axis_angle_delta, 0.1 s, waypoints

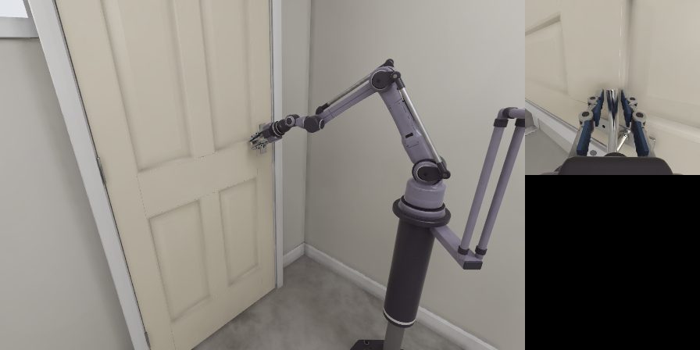R 577 -412 1013, 72 -47 -52, 37 -37 85, 30. Camera 467 841 1382, 6 -92 -39, -100 -5 -3

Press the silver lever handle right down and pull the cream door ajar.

position: 0.1 -0.1 -0.1; rotation: 0.91 0.35 -0.22 0.2; gripper: 0.0
